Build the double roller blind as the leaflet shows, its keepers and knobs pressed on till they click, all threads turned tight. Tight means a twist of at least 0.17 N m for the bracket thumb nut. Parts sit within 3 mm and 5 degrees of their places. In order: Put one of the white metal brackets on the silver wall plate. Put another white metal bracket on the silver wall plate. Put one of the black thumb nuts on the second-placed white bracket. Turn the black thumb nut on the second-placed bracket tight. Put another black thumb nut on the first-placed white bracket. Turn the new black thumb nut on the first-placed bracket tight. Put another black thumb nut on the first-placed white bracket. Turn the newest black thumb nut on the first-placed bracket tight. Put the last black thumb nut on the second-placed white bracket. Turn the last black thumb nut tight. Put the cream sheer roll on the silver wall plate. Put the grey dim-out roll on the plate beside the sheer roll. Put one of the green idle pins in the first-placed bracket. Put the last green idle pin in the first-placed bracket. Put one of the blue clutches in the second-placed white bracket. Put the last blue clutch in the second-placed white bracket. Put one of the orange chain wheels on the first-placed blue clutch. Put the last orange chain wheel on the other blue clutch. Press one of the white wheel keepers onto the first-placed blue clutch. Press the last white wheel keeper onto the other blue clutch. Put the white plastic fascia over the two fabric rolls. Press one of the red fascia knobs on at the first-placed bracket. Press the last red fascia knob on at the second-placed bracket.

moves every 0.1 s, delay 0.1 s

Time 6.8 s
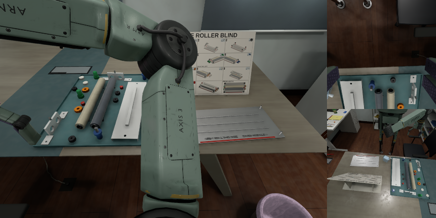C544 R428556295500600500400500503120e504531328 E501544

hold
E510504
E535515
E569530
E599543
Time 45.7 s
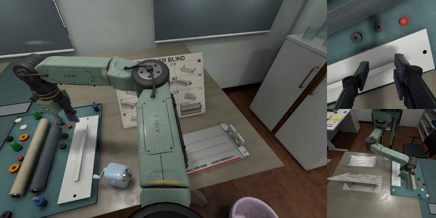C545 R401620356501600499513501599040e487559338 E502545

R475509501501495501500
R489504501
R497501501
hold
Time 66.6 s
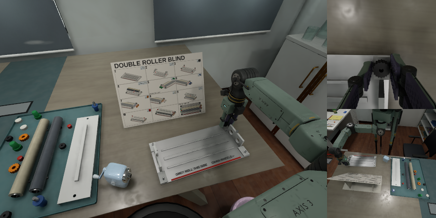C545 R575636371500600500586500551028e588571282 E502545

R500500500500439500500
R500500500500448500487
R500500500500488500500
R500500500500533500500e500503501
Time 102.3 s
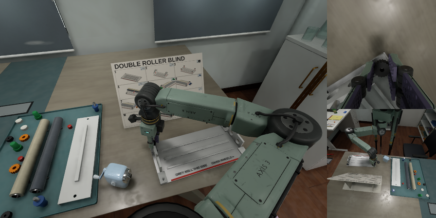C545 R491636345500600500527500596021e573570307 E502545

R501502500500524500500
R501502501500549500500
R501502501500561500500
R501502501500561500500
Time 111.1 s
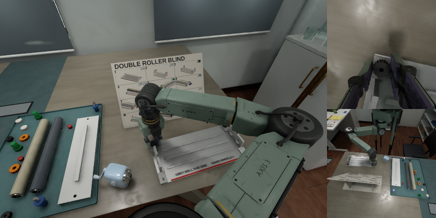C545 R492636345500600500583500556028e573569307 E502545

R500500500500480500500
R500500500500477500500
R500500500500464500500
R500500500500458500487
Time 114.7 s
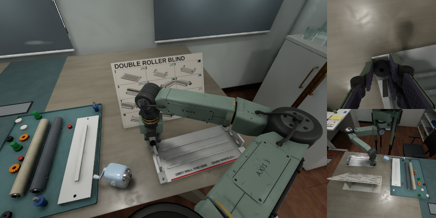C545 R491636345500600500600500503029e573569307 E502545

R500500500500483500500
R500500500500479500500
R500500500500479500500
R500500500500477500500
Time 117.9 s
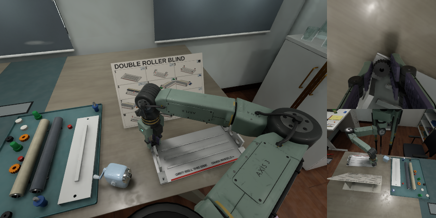C545 R492636345500600500556500583028e573570307 E502545

R500500500500464500500
hold
hold
hold
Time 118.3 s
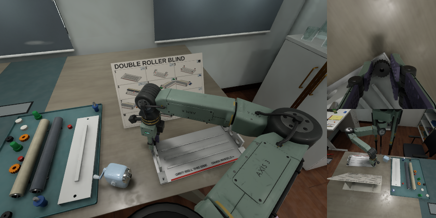C545 R492636345500600500527500596028e573570307 E502545

R500500500500525500488e499503501
R500500500500549500500
R500500500500559500500
R500500500500560500500
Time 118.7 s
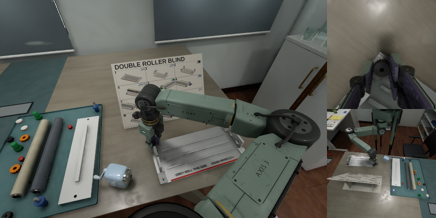C545 R491637345500600500574500567022e573571307 E502545

R500500500500561500500
R501500500500553500506
R501500500500512500500
R500500500500467500500e500504500
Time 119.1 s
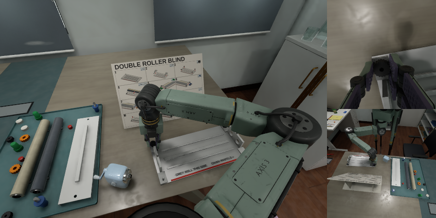C545 R492637345500600500599500513028e573570307 E502545

R500500500500445500500
R500500500500440500500
R500500500500440500500
R500500500500448500487
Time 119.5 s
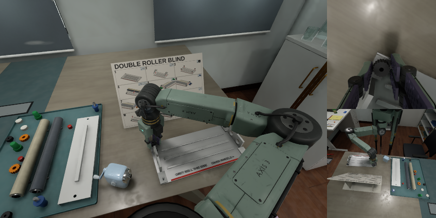C545 R492637345500600500557500582028e573570307 E502545

R500500500500487500500
R500500500500533500500e500501500
R500500500500556500500
R500500500500561500500
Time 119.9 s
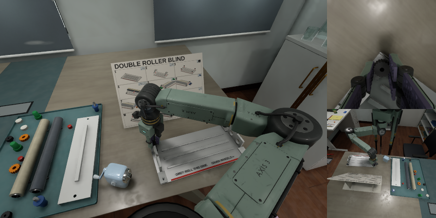C545 R492636345500600500574500567022e573570307 E502545

R500500500500561500500e499500501
R500500500500554500510
R501500500500511500507
R501500500500466500500
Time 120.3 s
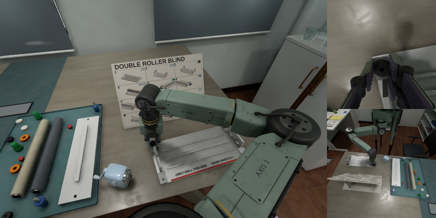C545 R492637345500600500599500514028e573571307 E502545

R500500500500445500500
R500500500500440500500
R500500500500440500500e500505500
R500500500500447500487
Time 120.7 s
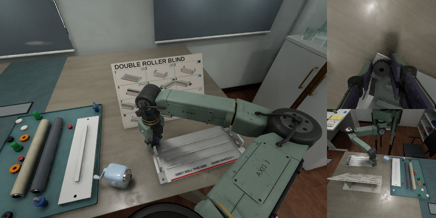C545 R492637345500600500555500583029e574571307 E502545

R500500500500490500500
R500500500500532500500
R500500500500555500500
R500500500500561500500
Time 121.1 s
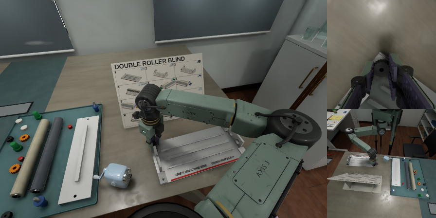C545 R492637345500600500575500567022e573571307 E502545

R500500500500560500500
R500500500500552500510
R500500500500512500507e500502500
R500500500500467500500
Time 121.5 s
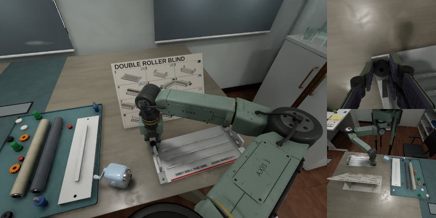C545 R492637345500600500599500513029e573570307 E502545

R500500500500444500500
R500500500500439500500
R500500500500440500500e500503500
R500500500500447500487
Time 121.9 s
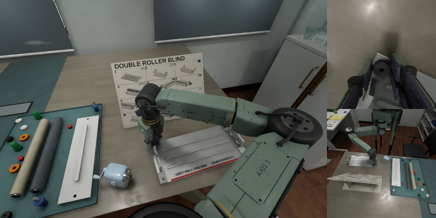C545 R492637345500600500556500583029e573570307 E502545

R500500500500489500500
R500500500500533500500
R500500500500556500500
R500500500500560500500e499501501
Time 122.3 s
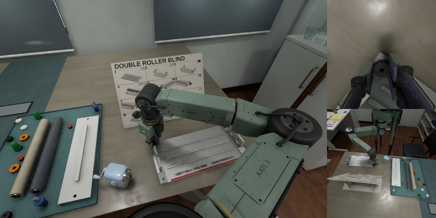C545 R491637345500600500574500568022e573570307 E502545

R501500500500562500500
R501500500500552500510
R501500500500511500506
R500500500500468500500
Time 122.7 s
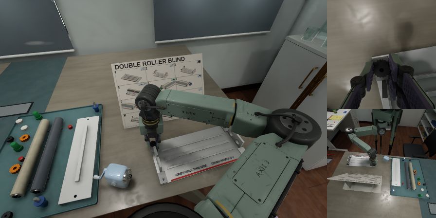C545 R492637345500600500599500513027e573571307 E502545

R500500500500444500500
R500500500500439500500e500504500
R500500500500438500500
R500500500500448500487
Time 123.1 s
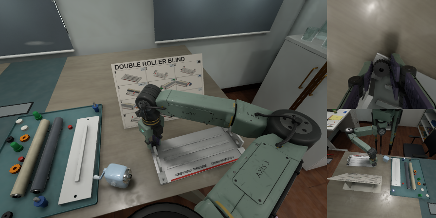C545 R492638345500600500556500583028e574572307 E502545

R500500500500489499500
R500500500500534500500
R500500500500556500500
R500500500500560500500e500501500
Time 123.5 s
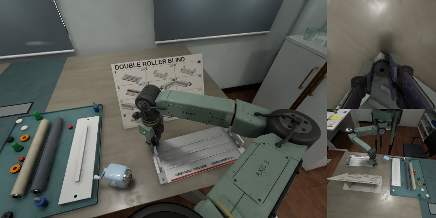C545 R491638345500600500575500567022e573571307 E502545

R501500500500560500500
R501500500500552500510
R501500500500512500507
R500500500500468500500
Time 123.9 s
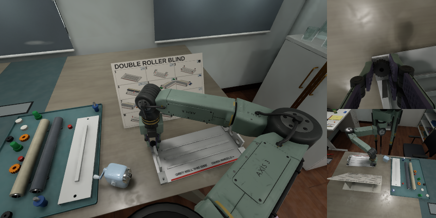C545 R492637345500600500599500513029e573570307 E502545

R500500500500444500500
R500500500500439500500e500504500
R500500500500439500500
R500500500500447500487
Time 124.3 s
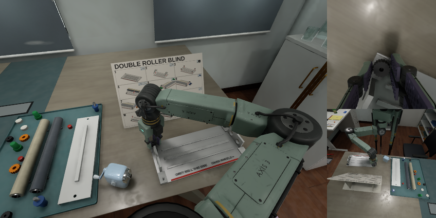C545 R492637345500600500556500583029e574571307 E502545

R500500500500488500500
R500500500500533500500
R500500500500556500500e500500500
R500500500500560500500
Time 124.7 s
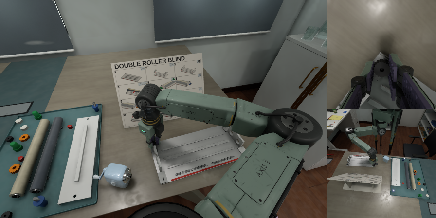C545 R492637345500600500575500566022e574570307 E502545

R500500500500560500500
R500500500500555500510
R501500500500528500507
R501500500500498500500
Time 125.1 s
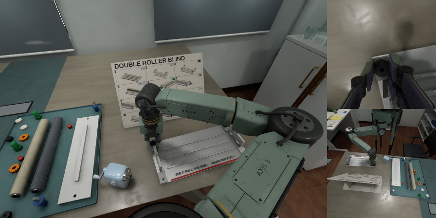C545 R492637345500600500600500503026e573569307 E502545

R500500500500483500500
R499500500500480500500e501504500
R500500500500479500500
R500500500500476500500
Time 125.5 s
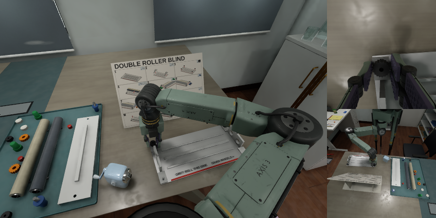C545 R492637345500600500595500530029e574570307 E502545

R500500500500464500500
R500500500500449500500
R500500500500441500500
R500500500500444500500e500502500
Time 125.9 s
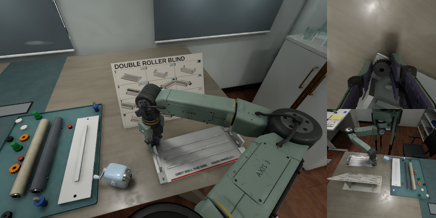C545 R492637345500600500556500583029e574570307 E502545

R500500500500464500500
hold
hold
R500500500500500500500
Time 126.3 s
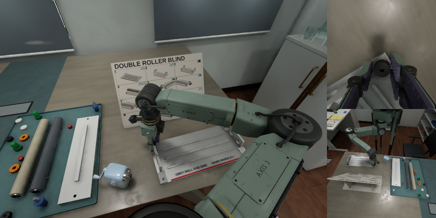C545 R492637345500600500527500596029e574571307 E502545

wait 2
R500500501500525500487
R500500501500550500500
R500500500500560500500e500500500
R500500500500559500500
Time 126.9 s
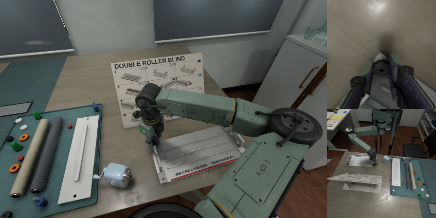C545 R492637345500600500575500566022e573570307 E502545

R500500500500560500500
R500500500500553500506
R500500500500511500500e499503501
R501500500500467499500
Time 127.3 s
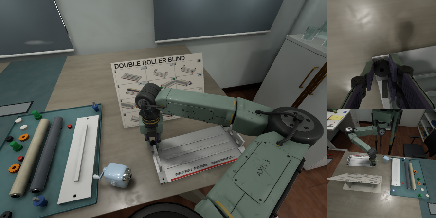C545 R492637345500600500599500512026e573570307 E502545

R500500500500443500500
R500501500500439500500
R500500500500440500500
R500500500500447500487e500503500
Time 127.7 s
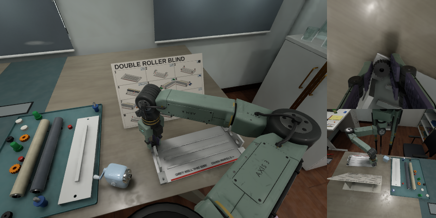C545 R492637345500600500556500583028e573571307 E502545

R500500500500489500500
R500500500500533500500
R500499500500556500500
R500499500500561500500
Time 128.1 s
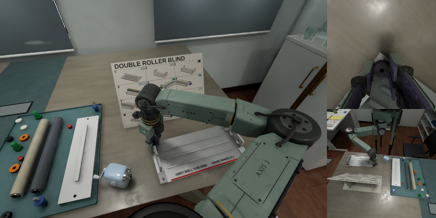C545 R492637345500600500574500567022e573570307 E502545

R500499500500561500500e500499500
R500499500500552500510
R501499500500511500507
R501499500500466500500
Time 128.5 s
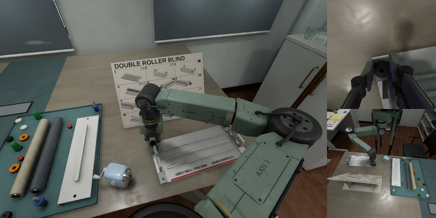C545 R492637345500600500599500513025e573570307 E502545

R500500499500444500500
R500501500500441500500e500503500
R500500500500439500500
R500500500500446500487
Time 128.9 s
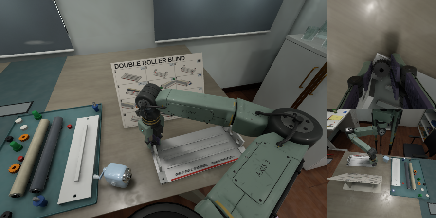C545 R492636345500600500556500583029e574570307 E502545

R500500500500488499500
R500500500500533500500e499502501
R500500500500557500500
R500500500500560500500
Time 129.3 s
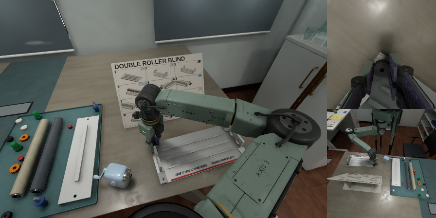C545 R492638345500600500574500567022e573572307 E502545

R500500500500561500500
R501500500500554500510
R501500500500513500506
R501500500500467500500
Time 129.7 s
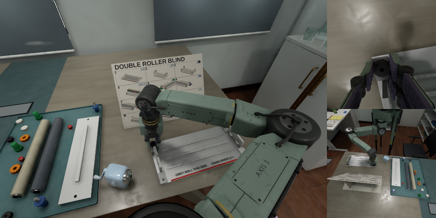C545 R492638345500600500599500512028e573571307 E502545

R500500500500443500500e500503500
R500500500500439500500
R499500500500439500500
R500500500500448500487
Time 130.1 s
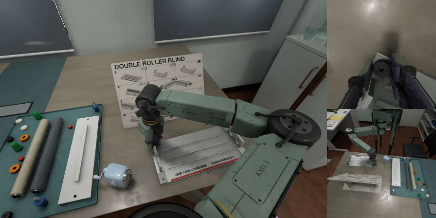C545 R492637345500600500556500583028e573571307 E502545

R500500500500488500500
R500500500500533500500e500502500
R500500500500557500500
R500500500500560500500
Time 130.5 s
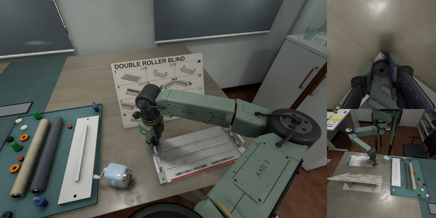C545 R492637345500600500574500567021e573571307 E502545

R500500500500560500500
R500500501500555500510
R500500500500528500507
R500500500500498500500e500502500
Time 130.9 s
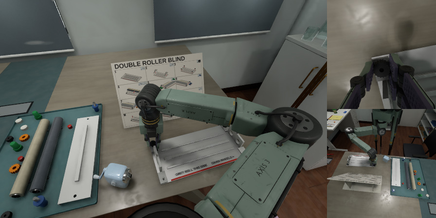C545 R492637345500600500600500503029e573569307 E502545

R500500500500482500500e500503500
R500500500500479500500
R500500500500480500500
R500500500500477500500
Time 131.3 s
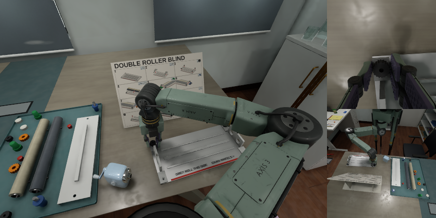C545 R492636345500600500595500530029e573570307 E502545

R500500500500464500500
R500500500500448500500
R500500500500441500500
R500500500500447500487e499504501
